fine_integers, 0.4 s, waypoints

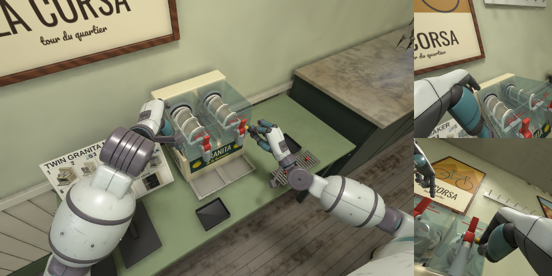R 663 -346 272, 97 14 -22, 23 -12 97, 0, tips 21 46 152, 26 62 154, 9 54 86. L 713 -46 406, 28 -45 -85, -89 20 -40, 85, tips 21 14 152, 21 -129 153, 8 -54 92. Base. Camera 255 80 869, 58 -31 -75, -50 -86 -2
66346,-34585,27227,14212,14040,12856,0,2059,4615,15240,2645,6236,15446,876,5439,8592,71343,-4586,40646,17556,-24017,8545,8505,2125,1383,15163,2149,-12922,15286,841,-5402,9239,0,0,0

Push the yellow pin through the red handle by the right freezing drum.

66336,-34400,27202,14272,14124,12804,0,2054,4959,15131,2672,6444,15441,874,5439,8579,71379,-4552,40678,17553,-24011,8550,7992,2125,685,15362,2149,-12823,15386,842,-5445,9197,-2,43,1
